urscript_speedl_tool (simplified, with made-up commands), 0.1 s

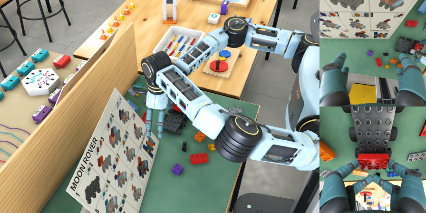R 62 1005 1032, 14 94 32, -91 -1 42, 57, tips 19 -35 130, 19 38 131, -19 6 125, -19 -5 125. L -26 826 770, 0 100 0, 22 0 98, 112, tips 19 66 131, 19 -66 131, -19 -66 131, -19 66 131. Base. Camera 1973, -2 71 71, 100 3 0

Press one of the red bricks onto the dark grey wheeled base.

right: speedl(in_tool([0.006, -0.002, 0.010, 0.00, 0.00, 0.00]), a=5)
right: rq_move(159)
right: set_thumb([0.000, 0.000, 0.000])
right: set_index([0.000, 0.000, 0.000])
right: set_middle([0.000, 0.000, 0.000])
right: set_ring([0.000, 0.000, 0.000])
left: speedl(in_tool([0.000, 0.000, 0.000, 0.00, 0.00, 0.00]), a=5)
left: rq_move(0)
left: set_thumb([0.000, 0.000, 0.000])
left: set_index([0.000, 0.000, 0.000])
left: set_middle([0.000, 0.000, 0.000])
left: set_ring([0.000, 0.000, 0.000])
set_base([0.000, 0.000, 0.00])
